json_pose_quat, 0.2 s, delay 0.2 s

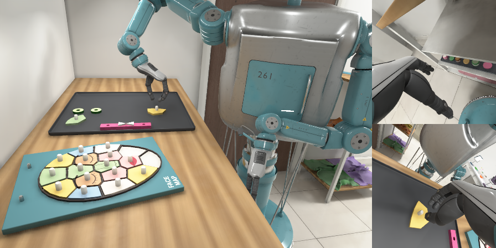R 134 -432 868, 1 0 -100, -8 100 0, 17, tips 15 31 124, 23 63 126, 7 64 125. L 267 -21 654, -14 0 -99, -99 0 14, 96, tips 15 12 123, 21 -106 124, 4 -106 125. Base. Camera 975 -53 1181, -87 -26 -42, -31 95 6
{"right": {"position": [0.134, -0.432, 0.868], "rotation": [0.004, -0.042, 0.999, -0.002], "gripper": 0.017, "thumb": [0.015, 0.031, 0.124], "index": [0.023, 0.063, 0.126], "middle": [0.007, 0.064, 0.125]}, "left": {"position": [0.267, -0.021, 0.654], "rotation": [0.051, 0.705, -0.705, -0.050], "gripper": 0.096, "thumb": [0.015, 0.012, 0.123], "index": [0.021, -0.106, 0.124], "middle": [0.004, -0.106, 0.125]}, "base": [0.000, 0.000, 0.000]}

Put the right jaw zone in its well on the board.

{"right": {"position": [0.128, -0.434, 0.864], "rotation": [0.001, -0.045, 0.999, 0.001], "gripper": 0.018}}
